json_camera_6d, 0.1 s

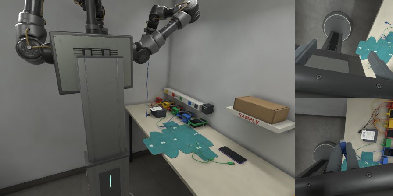R -17 -374 1186, -29 77 57, 75 -19 64, 11. L -309 -323 965, -3 95 32, 90 -11 42, 110. Base. Camera 653, 3 -95 -32
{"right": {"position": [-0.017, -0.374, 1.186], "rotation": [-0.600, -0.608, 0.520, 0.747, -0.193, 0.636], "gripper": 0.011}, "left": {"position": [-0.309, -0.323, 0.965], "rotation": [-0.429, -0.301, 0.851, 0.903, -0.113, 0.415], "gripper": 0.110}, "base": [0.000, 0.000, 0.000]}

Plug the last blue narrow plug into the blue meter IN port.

{"right": {"position": [-0.017, -0.374, 1.185], "rotation": [-0.600, -0.608, 0.520, 0.747, -0.194, 0.636], "gripper": 0.000}, "left": {"position": [-0.308, -0.323, 0.964], "rotation": [-0.429, -0.302, 0.851, 0.903, -0.113, 0.415], "gripper": 0.110}, "base": [0.000, 0.000, 0.000]}
